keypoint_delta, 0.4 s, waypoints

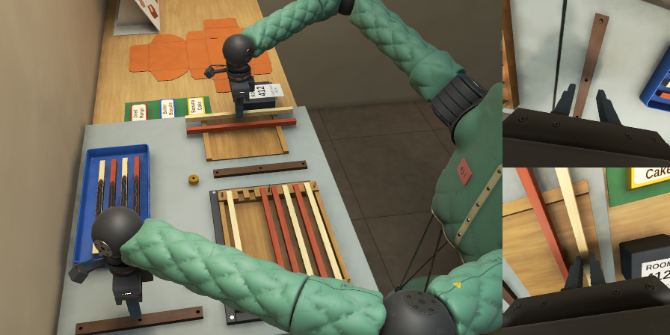R -33 926 1293, 0 100 0, -15 0 99, 13. L -227 889 596, 0 100 0, -16 0 99, 40. Camera 966, 0 67 75, 100 0 0

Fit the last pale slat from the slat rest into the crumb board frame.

R503434455501500506511500495 L501500500498500500498499500
